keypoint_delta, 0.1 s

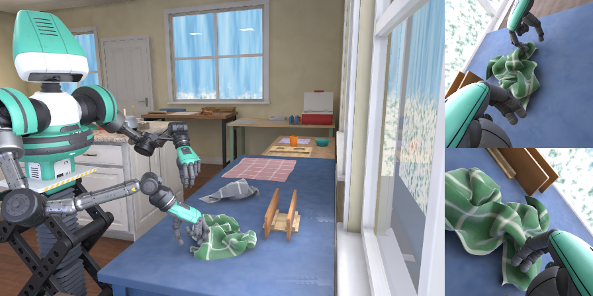R -108 471 915, 1 100 1, 99 -1 16, 38, tips 15 20 124, 24 73 125, 6 74 125, -10 40 67, -21 39 59. L -149 378 1200, 0 100 0, -45 0 89, 38, tips 15 -20 124, 24 -73 125, 6 -73 125, -10 -40 66, -22 -39 60. Base. Camera 1329, -1 20 98, 100 3 0

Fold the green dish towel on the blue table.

R502515501501500499501500499t500500500i500499500m500499500r500500500l500500500 L500500500502500496498500504t500500500i500501500m500500500r500500499l500500500 B500500500
